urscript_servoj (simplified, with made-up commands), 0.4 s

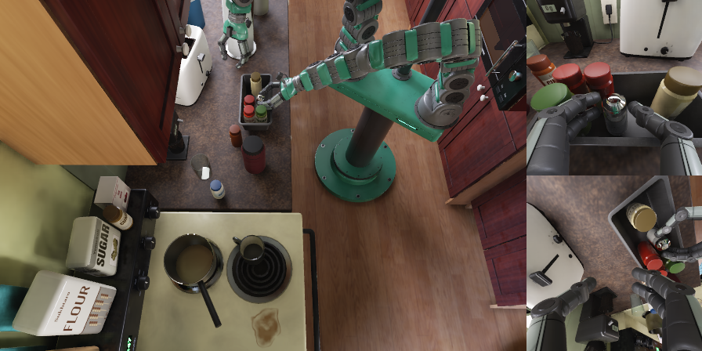R joints 26 2 12 22 -12 23 -124, 507 -501 205, 36 3 -93, -6 100 1, 49, tips 0 -34 145, 12 32 147, -12 33 147. L joints -61 8 18 29 23 -10 31, 508 -368 76, 55 -67 -49, -81 -58 -11, 38, tips 0 28 145, 12 -27 147, -12 -27 147. Camera 1142 144 1140, -32 -27 -91, -60 80 -3
right: servoj([0.4524, 0.0435, 0.2155, 0.3774, -0.2171, 0.3954, -2.1589])
right: rq_move(156)
right: set_thumb([0.000, -0.034, 0.145])
right: set_index([0.012, 0.032, 0.147])
right: set_middle([-0.012, 0.033, 0.147])
left: servoj([-1.0721, 0.1379, 0.3154, 0.5120, 0.4012, -0.1737, 0.5388])
left: rq_move(178)
left: set_thumb([0.000, 0.028, 0.145])
left: set_index([0.012, -0.027, 0.147])
left: set_middle([-0.012, -0.027, 0.147])

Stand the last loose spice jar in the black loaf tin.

right: servoj([0.4185, 0.0513, 0.1980, 0.3753, -0.1986, 0.3913, -2.1345])
right: rq_move(143)
right: set_thumb([0.000, -0.037, 0.145])
right: set_index([0.012, 0.036, 0.147])
right: set_middle([-0.012, 0.036, 0.147])
left: servoj([-1.0614, 0.1273, 0.2802, 0.5090, 0.4631, -0.1574, 0.5405])
left: rq_move(175)
left: set_index([0.012, -0.028, 0.147])
